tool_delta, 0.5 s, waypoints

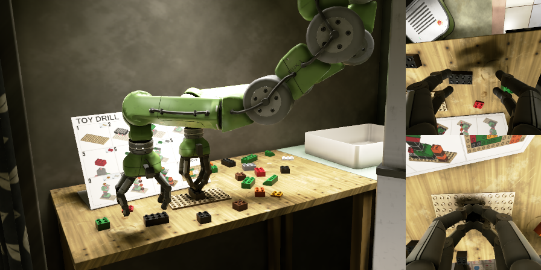R -36 377 1099, 0 100 -1, 93 0 37, 0, tips 18 -8 147, 18 6 147, -18 6 147, -18 -6 148. L -165 359 895, -4 99 12, -94 0 -35, 80, tips 18 48 147, 18 -47 146, -18 -47 146, -18 48 146. Base. Camera 427, -1 20 98, 100 4 0

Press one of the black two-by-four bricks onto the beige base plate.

R499503518499501500500t500513494i500481490m500480490r500520490 L500499499500500500501t500500500i500500500m500500500r500500500 B500500500
